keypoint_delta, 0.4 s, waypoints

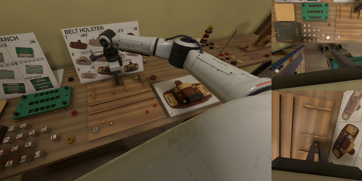R -115 457 427, 0 100 0, -31 0 95, 13. L -378 158 0, 0 100 0, 90 0 43, 128. Base. Head -25 52. Camera 472, 0 79 62, 100 0 0

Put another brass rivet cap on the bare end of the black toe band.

R507455498497499512505499488 B500500500 E501500
